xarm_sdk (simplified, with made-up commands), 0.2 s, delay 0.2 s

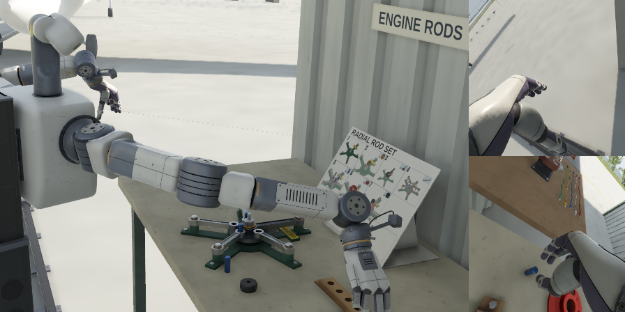R 349 -860 77, -1 0 -100, -40 -92 0, 28, tips 15 25 124, 23 68 125, 6 68 125, -10 40 66, -22 39 60. L 470 450 202, 0 0 -100, -91 -42 0, 96, tips 15 12 123, 21 -106 124, 4 -106 125, -13 -107 122, -28 -104 102. Base. Camera -609 -1533 796, 61 72 -32, 77 -64 3
right.set_servo_cartesian([348.5, -859.9, 77.3, 179.7, 0.3, -23.4])
right.set_gripper_position(246)
right.move_thumb(14.7, 25.4, 123.9)
right.move_index(23.3, 68.4, 125.0)
right.move_middle(5.8, 67.9, 124.9)
right.move_ring(-10.0, 40.0, 66.2)
right.move_little(-21.6, 38.9, 59.6)
left.set_servo_cartesian([470.2, 450.3, 201.7, -180.0, -0.2, -65.0])
left.set_gripper_position(850)
left.move_thumb(15.1, 12.0, 123.1)
left.move_index(21.1, -105.6, 124.2)
left.move_middle(4.0, -106.2, 125.3)
left.move_ring(-12.5, -106.9, 121.5)
left.move_little(-28.1, -104.4, 102.2)
base.move(0.0, 0.0, 0.0)

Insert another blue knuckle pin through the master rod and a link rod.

right.set_servo_cartesian([350.6, -861.0, 73.3, 179.5, -0.1, -23.4])
right.move_thumb(14.8, 25.2, 123.9)
right.move_middle(5.7, 67.8, 125.0)
right.move_ring(-10.3, 39.9, 65.4)
right.move_little(-21.3, 38.9, 59.6)
left.set_servo_cartesian([469.9, 450.6, 201.7, -180.0, -0.3, -65.0])
